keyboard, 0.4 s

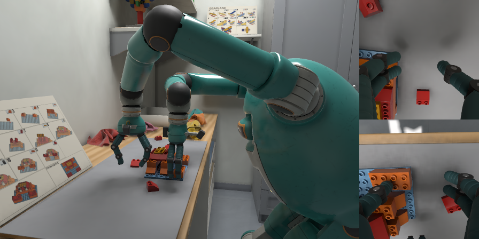R -4 283 774, -1 100 1, -14 1 -99, 74, tips 0 -48 144, 12 44 146, -12 44 146. L -152 268 805, -1 100 -1, -100 -1 7, 53, tips 0 36 146, 12 -34 147, -12 -34 146. Base. Camera 338, 0 16 99, 100 -1 0

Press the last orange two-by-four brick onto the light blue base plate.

R> f6 x2 thumb 0 2 1
